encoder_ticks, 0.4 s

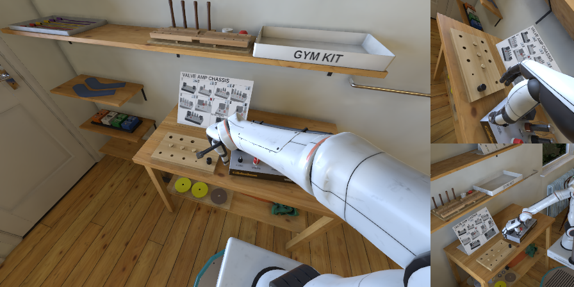R joints -40 -6 128 -26 22 6, 467 316 120, 14 -10 -98, 74 67 4, 98, tips 21 5 177, 33 124 178, 9 126 178, -14 57 94, -30 55 84. Torso joints 434. Base. Head 19 47. Camera 16 183 680, 64 22 -73, 32 -95 0
1596,1978,3506,1756,2299,2114,98,21,5,177,33,124,178,9,126,178,-14,57,94,-30,55,84,434,0,0,2048,2263,2585

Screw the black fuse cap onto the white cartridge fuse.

1641,2013,3472,2182,2321,1587,66,21,21,177,34,105,178,9,107,178,-14,57,94,-30,55,84,434,0,0,2048,2262,2585
